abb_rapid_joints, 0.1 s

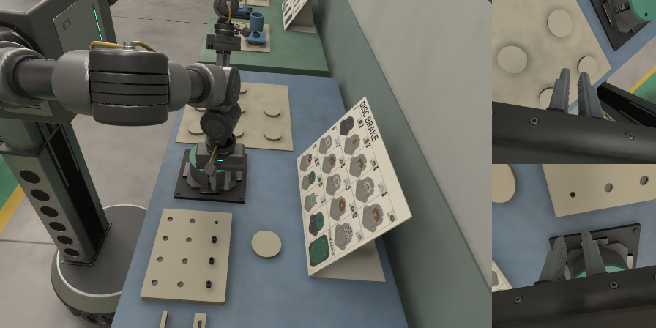R joints 109 26 -123 108 -62 9 73, 507 -212 125, 0 0 -100, -100 -9 0, 22. L joints 104 54 -104 123 -58 13 119, 450 228 186, 2 -44 -90, -69 -66 31, 12. Torso joints 786. Base. Camera 583 -791 769, -2 72 -70, 99 9 6
T_ROB_R: MoveAbsJ [108.8,26.2,-122.8,107.6,-61.7,9.0,73.4], vmax, fine, tool0;
T_ROB_R: g_MoveTo 21.9;
T_ROB_L: MoveAbsJ [103.8,54.0,-103.7,122.9,-58.4,13.2,119.2], vmax, fine, tool0;
T_ROB_L: g_MoveTo 12.3;
Set_torso [786.0];
Set_base [0.0,0.0,0.0];

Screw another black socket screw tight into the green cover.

T_ROB_R: MoveAbsJ [110.7,30.1,-126.3,108.3,-60.2,9.3,43.1], vmax, fine, tool0;
T_ROB_L: MoveAbsJ [103.8,54.0,-103.7,122.9,-58.5,13.2,119.1], vmax, fine, tool0;
